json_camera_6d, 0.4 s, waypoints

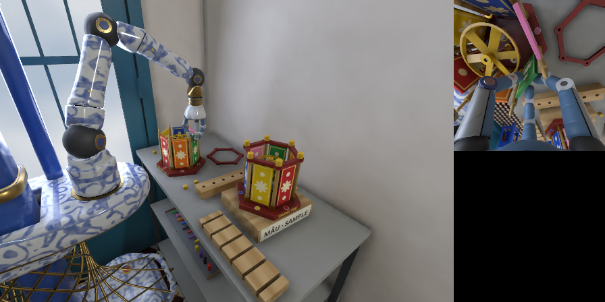R -141 -63 965, -7 88 46, 97 17 -18, 17, tips 0 -20 147, 12 9 146, -13 8 145. Base. Camera 542, 2 -89 -46
{"arm": {"position": [-0.141, -0.063, 0.965], "rotation": [0.236, -0.437, 0.868, 0.969, 0.170, -0.178], "gripper": 0.017, "thumb": [0.000, -0.020, 0.147], "index": [0.012, 0.009, 0.146], "middle": [-0.013, 0.008, 0.145]}, "base": [0.000, 0.000, 0.000]}

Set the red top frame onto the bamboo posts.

{"arm": {"position": [-0.140, -0.075, 0.959], "rotation": [0.236, -0.437, 0.868, 0.969, 0.170, -0.178], "gripper": 0.027, "thumb": [0.000, -0.023, 0.147], "index": [0.019, 0.011, 0.147], "middle": [-0.018, 0.011, 0.146]}, "base": [0.000, 0.000, 0.000]}
